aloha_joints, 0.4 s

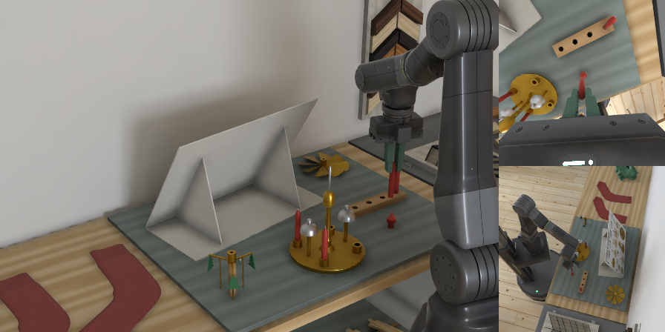R joints 44 22 93 0 66 4, 315 -342 993, 0 0 -100, -75 -66 0, 12. Torso joints 411. Camera -128 1289 1806, 40 -80 -44, -90 -44 -1
[0.774, 0.376, 1.617, -0.002, 1.144, 0.074, 0.11, 0.411]

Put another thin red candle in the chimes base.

[0.585, 0.227, 1.800, 0.000, 1.115, -0.036, 0.00, 0.411]
